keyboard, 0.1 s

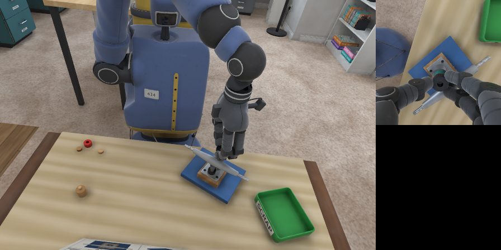R 135 489 431, -1 100 1, 23 1 -97, 17, tips 0 -20 176, 15 20 178, -15 19 177. Camera 625, 6 69 72, 100 -8 0

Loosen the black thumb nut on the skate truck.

> x15 thumb 0 -4 1 index 0 2 1 middle 0 2 1
